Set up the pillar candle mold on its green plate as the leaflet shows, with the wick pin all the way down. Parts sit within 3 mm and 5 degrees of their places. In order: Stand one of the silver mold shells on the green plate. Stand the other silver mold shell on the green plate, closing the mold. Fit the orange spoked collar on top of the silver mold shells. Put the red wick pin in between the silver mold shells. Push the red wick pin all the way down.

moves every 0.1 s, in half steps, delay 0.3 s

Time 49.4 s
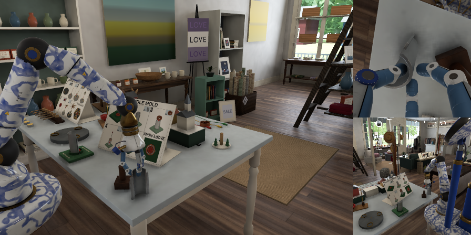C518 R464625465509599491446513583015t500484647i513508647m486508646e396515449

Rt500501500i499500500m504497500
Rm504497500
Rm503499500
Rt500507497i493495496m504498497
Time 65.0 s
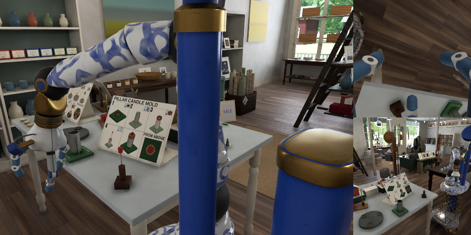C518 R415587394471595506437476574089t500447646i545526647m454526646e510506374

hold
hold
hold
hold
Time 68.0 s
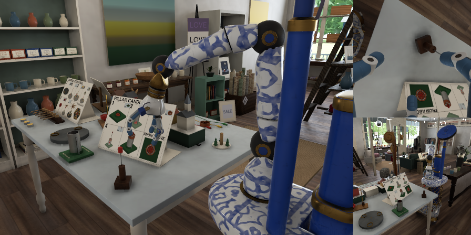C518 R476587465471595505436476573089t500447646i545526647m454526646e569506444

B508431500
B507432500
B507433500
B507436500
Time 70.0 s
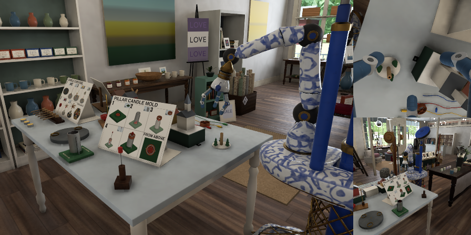C518 R545587547471595505436476573089t500447646i545526647m454526646e640506528

R500500520500508500500
R500500548498516500500
R503502576498524500500
R503502594498532502500
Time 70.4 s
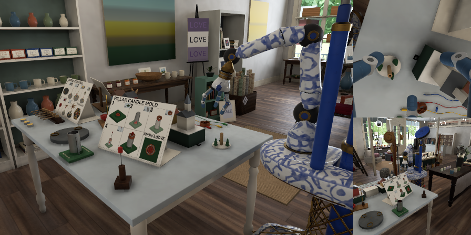C518 R546587548471595505437476574089t500447646i545526647m454526646e642506530

R503502612498540502500
R501504626498544504500
R501508632496546504500
R503512630496546502500
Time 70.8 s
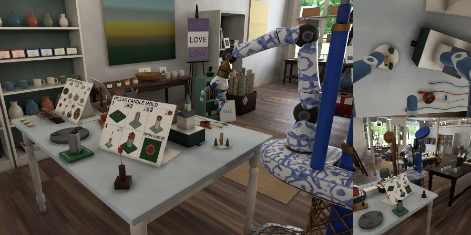C518 R546588565471595509452478585089t500447646i545526647m454526646e639507533

R503518632496546502500
R501524632494546502500
R501528630492546502500
R501534628492546500500
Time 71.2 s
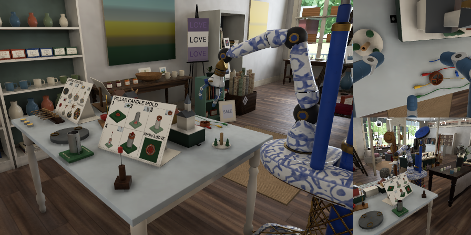C518 R547590596474596515487481597089t500447646i545526647m454526646e630510545

R501540624492544498500
R501546624492544498500
R499552622492546498500
R499558618492546498500
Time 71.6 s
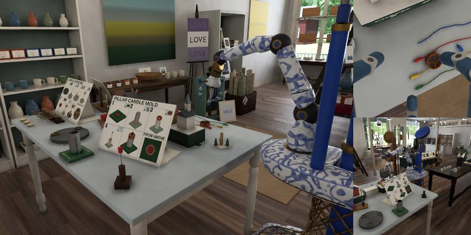C518 R547596619479597515516488598089t500447646i545526647m454526646e622516557

R499574598492544498500
R499590578494542498500
R496590544496532498500
R498582518498522498500
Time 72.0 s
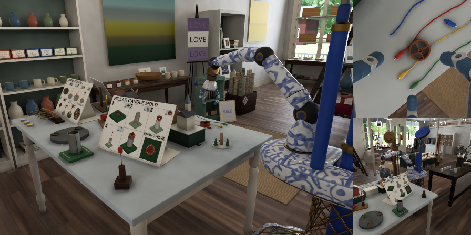C518 R548607645486598513547495588089t500447646i545526647m454526646e611531574

R498566504500512500500
R500548500
R500526500
hold
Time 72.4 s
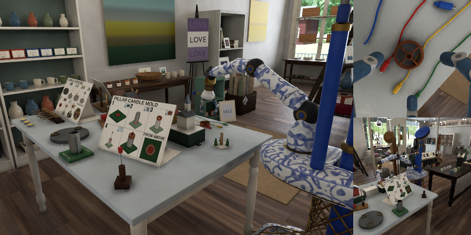C518 R548625653491599511564497576089t500447646i545526647m454526646e604546584

hold
hold
hold
R496520500
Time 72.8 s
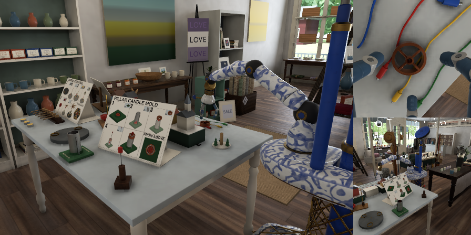C518 R548630653490599512565497576089t500447646i545526647m454526646e603548584

R494540500t500501500m501500500
R494548500
R498546500
R500542500t500504500i495497500m505497500
R500536500t500501500i499499500m501499500
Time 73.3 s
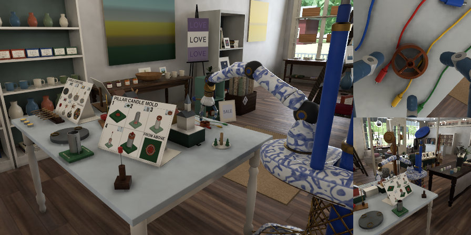C518 R547634653490599512565497576089t500447646i545526647m454526646e602549585

R500522498500498500500
hold
R500504500
Rt500503500i498499500m502498501
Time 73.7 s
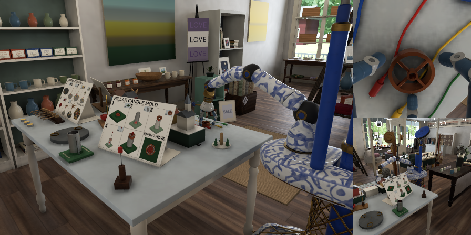C518 R546643653490599512565497576083t500450646i543525647m457525646e600553586

Rt500505500i496498500m504497501
hold
Rt500505500i496498500m504497500
Rt500505500i496497500m504497500
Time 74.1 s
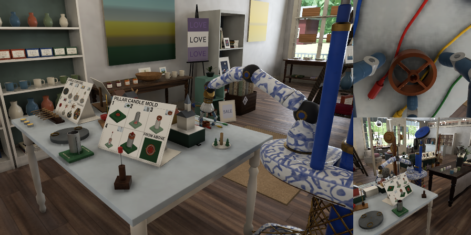C518 R547644653491599512564497577083t500450646i543525647m458525646e600554586

Rt500505500i496497500
Rt500505500i496497500m504497500
Rt500505500i495498500
Rt500499500i499500500m504497501
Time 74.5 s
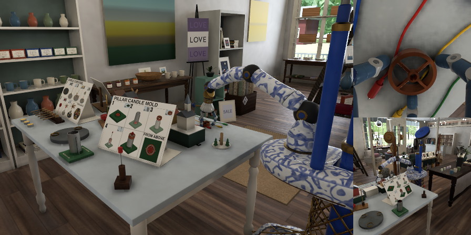C518 R547644653491599512564497577074t500457646i539522647m459524646e600554586

Rt500499500m504498501
Rm504498501
Rm504498500
Rm504497500
Rm504497500
Rm504497500
hold
Rm504498500
Rm504498500
Rm504498500
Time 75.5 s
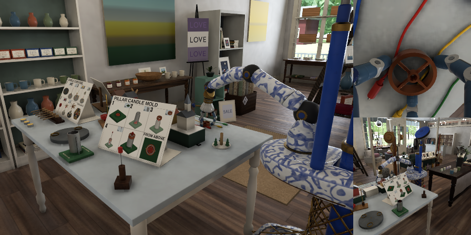C518 R547644653491599512564497577068t500458647i537522647m465520646e600554586

Rm504498500
Rt500503499i496498499
Rt500510498i488493497m511494497
Rt500516496i480488494m518489494
Rt500517496i478487493m521487493
hold
Rm520488493
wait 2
R500482500
R500462500
R500440500502500502500
R502428498502500502500
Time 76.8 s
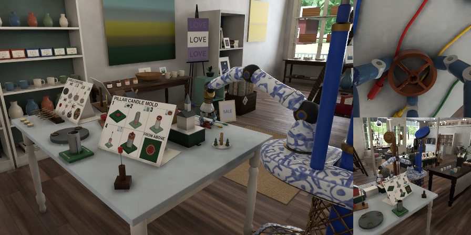C518 R547644653490599512564497577062t500460646i535520646m468519646e600554587

R504410496504500504500
R508396490504502504500
R512386486506502504500
R512384484506500506500
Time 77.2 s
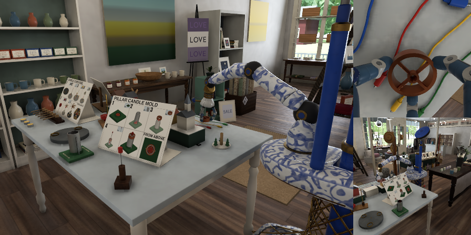C518 R547634653489599513564497577062t500460646i535520646m468519646e602548584

R514380484506500506500
R514380484506500506500
R514380484506500506500
R514382484508500506500
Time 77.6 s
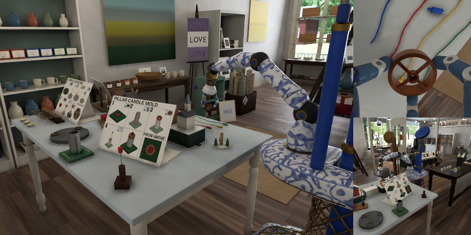C518 R548611651486597517565496576062t500460646i535520646m468519646e608536577

R514384484508500506500
R512388484506500504500
R512400486506500504500
R510416488504500504500
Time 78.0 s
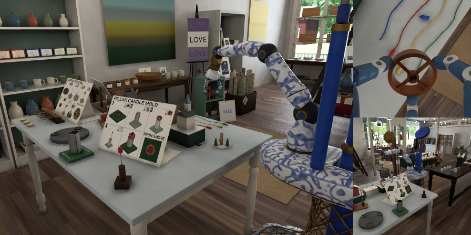C518 R551586647481596522565495576062t500460646i534520646m468519646e614526570

R506436492504500504500
R504458494
R502478496
hold
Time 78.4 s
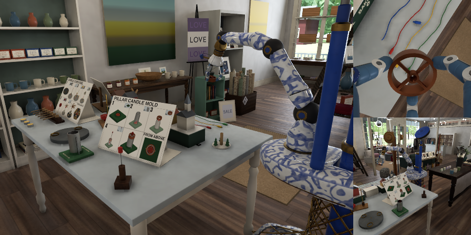C518 R554565644478594527565494576062t500460646i534520646m468519646e618521565

hold
Ri479489494
hold
B500501500
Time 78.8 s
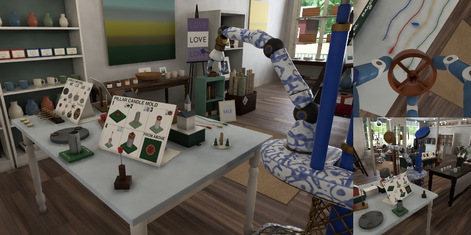C518 R554559643477593528565494576062t500460646i534520646m468519646e618521565

B500504500
R500498500 B499508500
B499512500
B499515500
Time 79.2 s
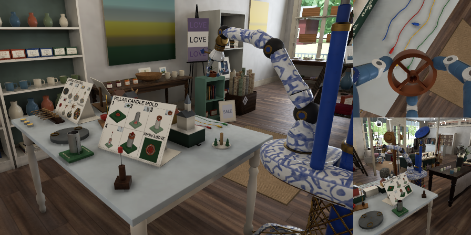C518 R554559643477593528565494576062t500460646i534521646m468518646e618521565

B499518500
B498522500
B497525500
B497528501
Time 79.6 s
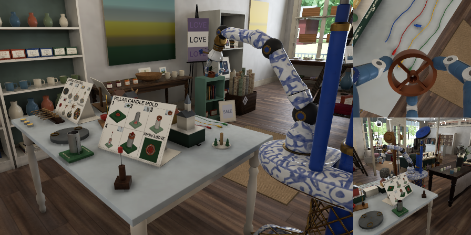C518 R551559640477593527565494576062t500460646i534521646m468518646e615521562

B498531501
B498534500
B497536500
Ri481488494m521489493 B496539500
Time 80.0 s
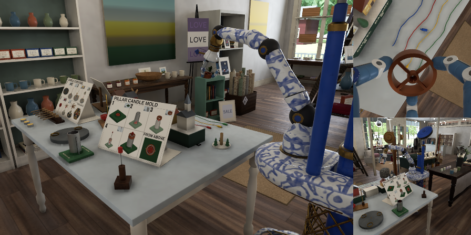C518 R545559632477593527565494576062t500460646i534521646m468518646e608521554

B496542501
B496545501
B496547500
B496548500
